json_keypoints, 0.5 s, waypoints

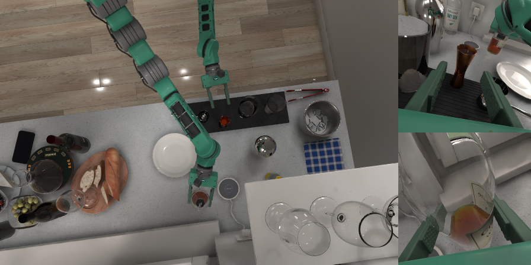R 760 -489 1016, 58 -71 -40, -77 -63 0, 74. L 521 -147 1029, 85 -47 -24, -48 -88 0, 58. Base. Camera 653 -390 2282, -9 8 -99, 67 74 0
{"right": {"points": [690.6, -403.5, 1064.3, 796.4, -458.9, 1015.8, 723.5, -518.5, 1016.2]}, "left": {"points": [418.8, -91.5, 1057.3, 502.4, -181.5, 1028.7, 539.7, -113.2, 1028.8]}, "base": [0.0, 0.0, 0.000]}

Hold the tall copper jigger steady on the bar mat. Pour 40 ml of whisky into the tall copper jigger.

{"right": {"points": [691.2, -403.3, 1063.1, 808.5, -449.4, 1014.7, 712.5, -527.8, 1015.3]}, "left": {"points": [419.2, -92.0, 1057.4, 502.8, -182.1, 1028.9, 540.1, -113.8, 1029.0]}}
